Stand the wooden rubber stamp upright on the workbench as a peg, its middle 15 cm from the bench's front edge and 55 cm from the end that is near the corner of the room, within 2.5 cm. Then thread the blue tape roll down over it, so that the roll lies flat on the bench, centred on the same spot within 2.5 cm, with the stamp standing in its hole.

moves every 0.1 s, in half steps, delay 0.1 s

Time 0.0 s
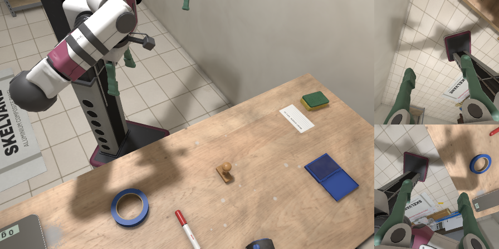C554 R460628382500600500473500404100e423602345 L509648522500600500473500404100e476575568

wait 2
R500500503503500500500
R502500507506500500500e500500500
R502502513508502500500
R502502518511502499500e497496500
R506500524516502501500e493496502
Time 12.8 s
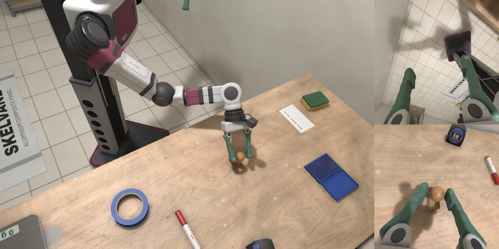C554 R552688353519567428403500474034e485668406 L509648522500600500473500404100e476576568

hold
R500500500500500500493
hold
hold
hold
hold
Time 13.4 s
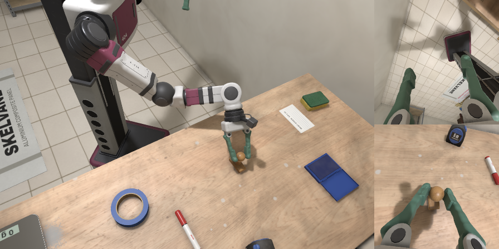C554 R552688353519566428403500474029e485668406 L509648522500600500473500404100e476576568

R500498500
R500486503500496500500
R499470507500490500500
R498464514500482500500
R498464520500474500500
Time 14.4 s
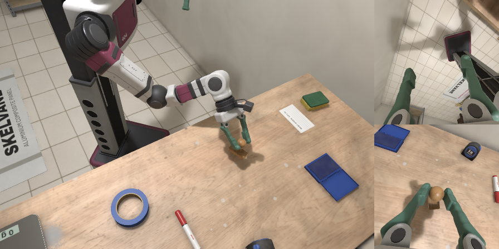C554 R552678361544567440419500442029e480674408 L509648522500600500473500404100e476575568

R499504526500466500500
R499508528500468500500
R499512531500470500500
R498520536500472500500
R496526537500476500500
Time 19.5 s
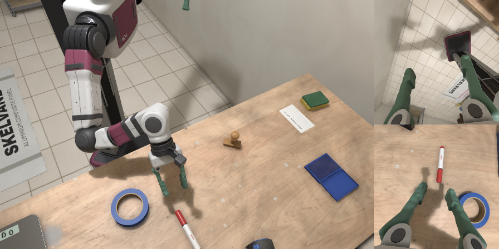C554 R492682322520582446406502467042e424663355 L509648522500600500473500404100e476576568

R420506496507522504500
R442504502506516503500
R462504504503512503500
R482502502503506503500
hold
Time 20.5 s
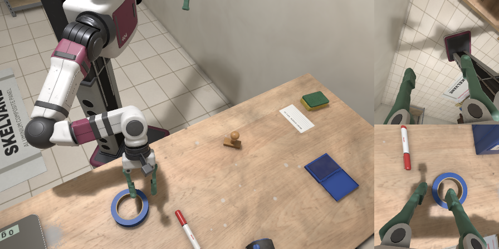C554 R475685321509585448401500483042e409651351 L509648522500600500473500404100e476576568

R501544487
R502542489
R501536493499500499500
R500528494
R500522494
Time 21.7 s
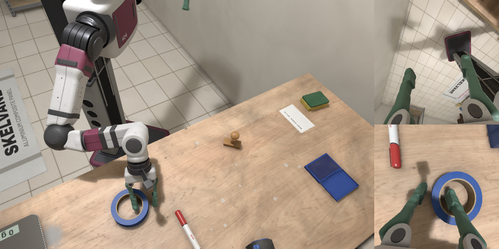C554 R475698318509585447401500483042e411665359 L509648522500600500473500404100e476575568

hold
R500498500500500500464
hold
R500500500
hold
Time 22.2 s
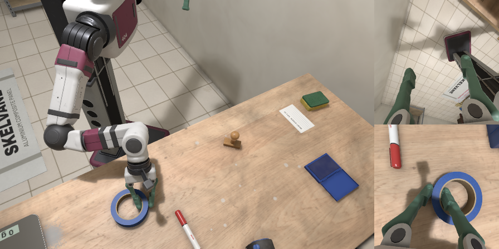C554 R475698318509585448401500483018e411665359 L509648522500600500473500404100e476576568

hold
R501498501
R506486505500498500500
R510470509500494500500
R518452516500492500500
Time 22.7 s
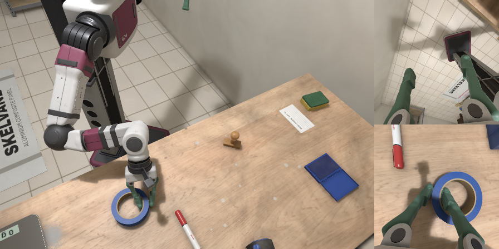C554 R476695319510585448402500481017e411663357 L509648522500600500473500404100e476576568

R525436523500488500500
R535426526500484500500
R547426529501482501500
R562440526501476501500
R575458521500470500500
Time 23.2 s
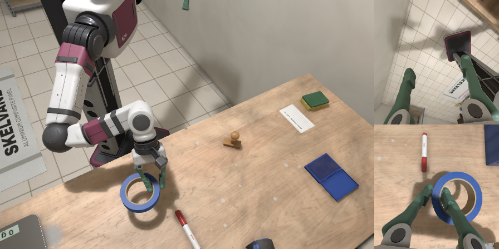C554 R486678325517585450405500468017e417654351 L509648522500600500473500404100e476576568

R583478521499466499500
R588494522499466499500
R588500528500466500500
R587500538500466500500
R585500546499466499500
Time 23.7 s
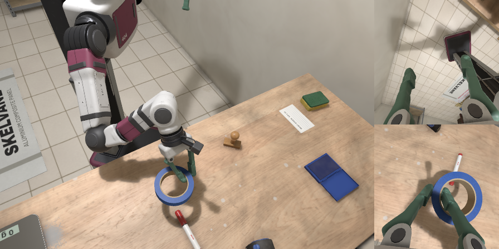C554 R509675332532585458420501440017e441665357 L509648522500600500473500404100e476576568

R582500555499466499500
R580500564499466499500
R576500571499468499500
R569500576500470500500
R562498580500472500500
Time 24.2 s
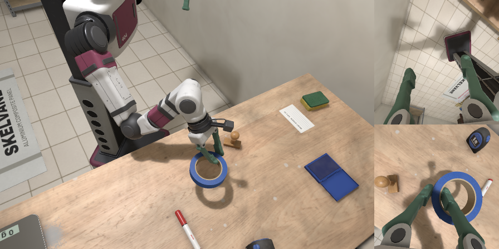C554 R533675351545585471446500416017e467672377 L509648522500600500473500404100e476575568

R557498583500474500500
R553500588500476500500
R549500589500478500500
R543498587499480499500
R534498579500484497500
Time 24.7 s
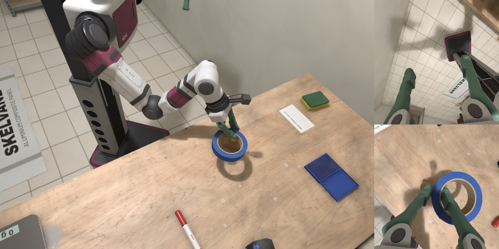C554 R547675373549585481464500407017e478672394 L509648522500600500473500404100e476575568

R526498567501486499500
R518500549501490501500
R513500533500494500500
R507500517
R500500506500498500500
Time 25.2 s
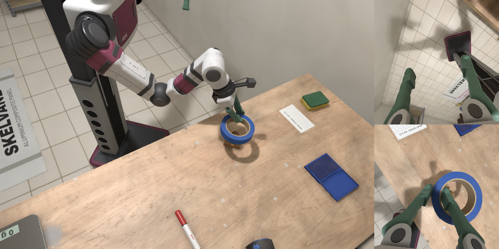C554 R553675387552584486473500404017e483671408 L509648522500600500473500404100e476575568

hold
hold
hold
hold
R501514499
R501532499
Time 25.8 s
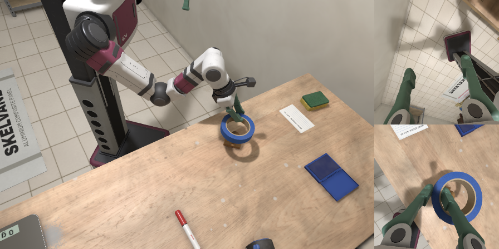C554 R553675387552585486474500403017e483671409 L509648522500600500473500404100e476575568

R501548499
R501556499
R500558500
R497552500
R497540500
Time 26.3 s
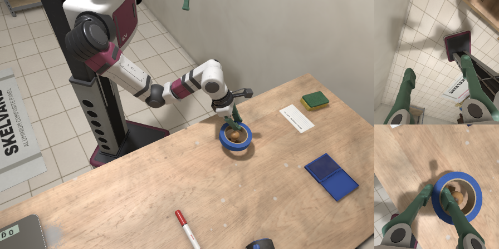C554 R553688387552585487474500403017e478676411 L509648522500600500473500404100e476576568

R500528500
R500522500
R500518500
R500518500
R497516500
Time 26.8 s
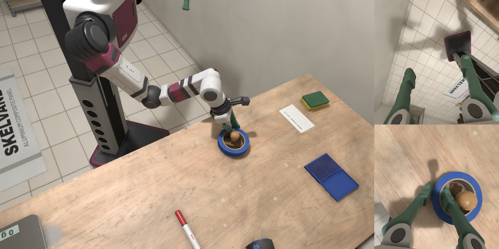C554 R553697387552585486474500403017e475679412 L509648522500600500473500404100e476576568

R497508500
hold
R500502500
hold
R500504500500500500510
R500504500500500500508
hold
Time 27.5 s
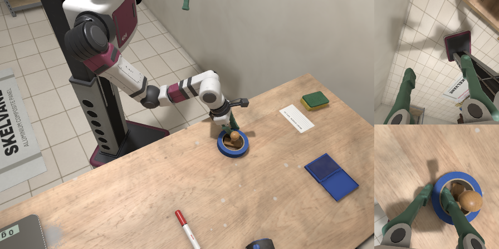C554 R553698387552584486474500403017e474680413 L509648522500600500473500404100e476576568

hold
hold
R500498500
R497496500
R493486502
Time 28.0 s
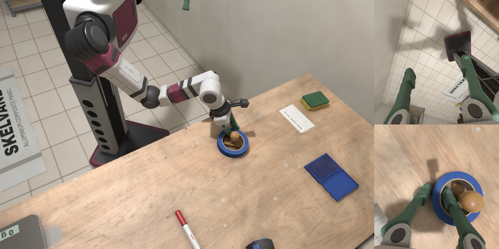C554 R553699387552585486474500403026e474680413 L509648522500600500473500404100e476576568

R489474503
R482462505
R478454507
R476440508500502500500
R479432503499504499500
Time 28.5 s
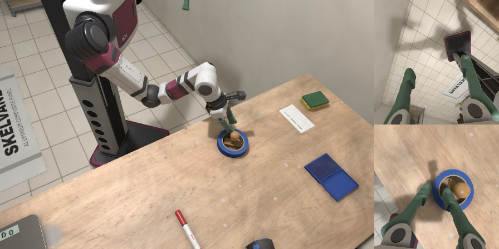C554 R549689388552584486474500404026e474679414 L509648522500600500473500404100e476575568

R486440468495512493500
R495456428494518489500
R501470406494520486500
R503476398492522485500
R503478398491522484500
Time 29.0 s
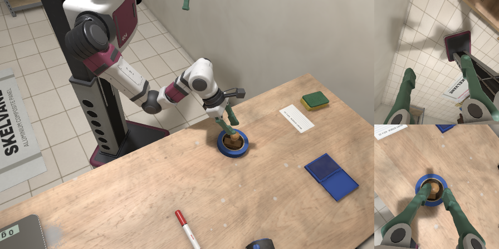C554 R547675370557577473458499409026e475676400 L509648522500600500473500404100e476576568

R503476401491522484500
R502476402491522484500
R503478404491522484500
R502482413492520485500
R502484426492518488500
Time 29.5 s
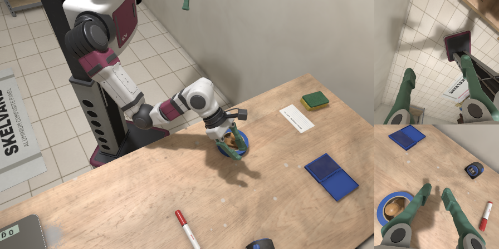C554 R547670346560567456442499419026e471674385 L509648522500600500473500404100e476576568

R501488448494512492500
R501492469497508495500
R499494486
R500498497
R500500500499500499500
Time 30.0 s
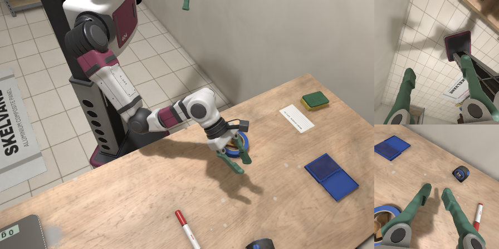C554 R547668335560562449435500424026e469671379 L509648522500600500473500404100e476576568

hold
hold
hold
hold
hold
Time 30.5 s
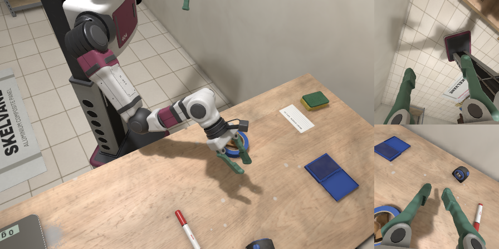C554 R547668335560562449435500424026e469672379 L509648522500600500473500404100e476576568

hold
hold
R500500500
hold
hold
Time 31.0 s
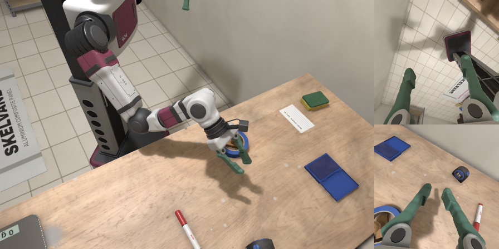C554 R547668335560562449435500424026e469672379 L509648522500600500473500404100e476576568

done
